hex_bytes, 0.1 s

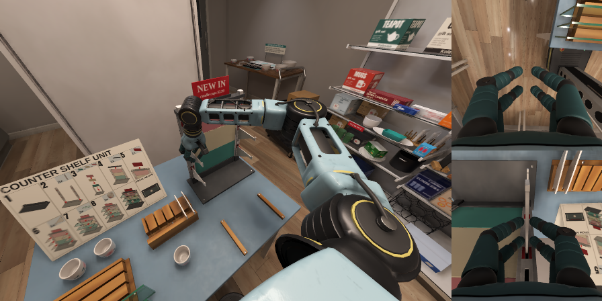R -130 411 458, -14 97 20, -79 1 -61, 7, tips 19 -11 130, 19 12 131, -19 12 131, -19 -12 131. L -481 403 -289, 0 100 0, 76 0 65, 12, tips 19 15 131, 19 -14 131, -19 -14 131, -19 14 131. Base. Head -40 40. Camera 1386, 0 64 77, 100 0 0

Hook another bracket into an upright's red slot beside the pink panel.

8087FB7EA800800800E7A800800800800800800800800800800800800800800800800800800E30800800800800800800800800800800800800800800800800800
